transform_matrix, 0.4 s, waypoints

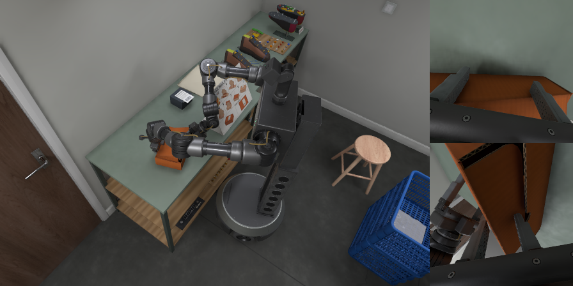R 506 60 118, 67 40 -63, -69 1 -72, 41. L 664 89 56, 5 -35 -94, -5 -94 34, 96. Base. Camera 195 1020 1443, 8 -59 -80, -97 -22 6
right matrix: 0.280 -0.692 0.666 0.506 -0.916 0.015 0.400 0.060 -0.286 -0.722 -0.630 0.118; gripper: 0.041
left matrix: 0.997 -0.052 0.052 0.664 -0.030 -0.937 -0.347 0.089 0.067 0.345 -0.936 0.056; gripper: 0.096
base: 0.000 0.000 0.000

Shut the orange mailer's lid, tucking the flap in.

right matrix: 0.243 -0.783 0.573 0.492 -0.918 0.005 0.397 0.057 -0.314 -0.622 -0.717 0.098; gripper: 0.072
left matrix: 0.997 -0.053 0.057 0.665 -0.031 -0.940 -0.340 0.090 0.072 0.338 -0.939 0.055
base: 0.000 0.000 -0.001
